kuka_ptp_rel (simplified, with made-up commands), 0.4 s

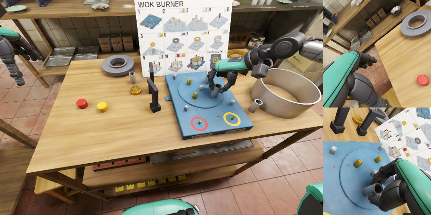R joints 119 83 -115 115 95 -47 -12, 485 -288 78, 3 -2 -100, 76 64 1, 17, tips 15 27 124, 24 58 125, 6 61 126, -10 43 56, -22 41 51. L joints 99 72 -78 111 71 -73 41, 542 298 179, 0 0 -100, -100 -1 0, 96, tips 15 12 123, 21 -106 124, 4 -106 125, -13 -107 122, -28 -104 102. Torso joints 222. Base. Head -10 42. Camera 146 -14 425, 62 -13 -78, -17 -99 3

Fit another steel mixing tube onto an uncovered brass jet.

R: PTP_REL {A1 -0.46, A2 0.03, A3 -0.18, A4 0.02, A5 -0.28, A6 0.53, A7 -0.03}
R: GRIP(17.7)
R: SET_thumb({thumb_x -0.1, thumb_y -19.5, thumb_z 5.7})
R: SET_index({index_x 2.0, index_y 8.2, index_z 2.7})
R: SET_middle({middle_x 0.7, middle_y 11.5, middle_z 5.1})
L: PTP_REL {A1 -0.01, A2 -0.10, A3 -0.02, A4 -0.09, A5 -0.03, A6 -0.01, A7 0.00}
